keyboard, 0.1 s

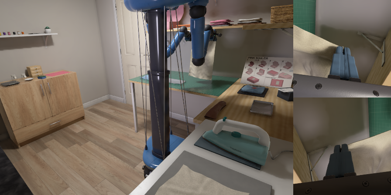R 657 115 1764, 58 45 68, -29 89 -35, 2. L 477 114 1917, 58 45 68, 30 -89 34, 2. Base. Camera 1380, -2 36 93, 100 6 0

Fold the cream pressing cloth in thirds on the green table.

R> x2 L> x2
